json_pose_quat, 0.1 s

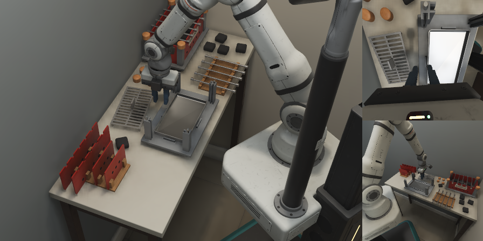R 492 191 89, -1 0 -100, -79 -61 1, 26. Base. Camera -520 819 1271, 56 -39 -73, -57 -82 0
{"arm": {"position": [0.492, 0.191, 0.089], "rotation": [0.001, 0.898, -0.440, -0.004], "gripper": 0.026}, "base": [0.000, 0.000, 0.000]}

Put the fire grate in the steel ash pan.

{"arm": {"position": [0.534, 0.221, 0.084], "rotation": [0.002, 0.905, -0.425, 0.000]}}
